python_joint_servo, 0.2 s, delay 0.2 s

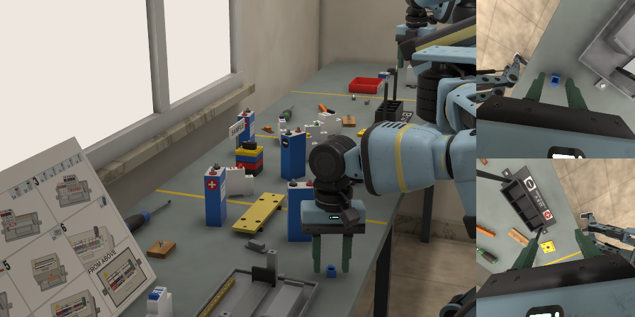R joints 138 80 -93 117 -77 105 -51, 393 -411 1062, 0 1 -100, -100 0 0, 73. L joints 113 137 -102 133 -99 79 -57, 136 548 884, 0 1 -100, 81 59 0, 41. Torso joints 419. Base. Camera -373 1483 1470, 57 -75 -34, -80 -60 -2
right.servo_j([2.404, 1.389, -1.627, 2.039, -1.351, 1.825, -0.895])
right.gripper.move(0.073)
left.servo_j([1.979, 2.385, -1.783, 2.323, -1.723, 1.386, -0.995])
left.gripper.move(0.041)
torso.move(0.419)
base.move(0.000, 0.000, 0.000)

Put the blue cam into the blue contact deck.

left.servo_j([1.979, 2.384, -1.786, 2.322, -1.724, 1.384, -0.995])
left.gripper.move(0.001)
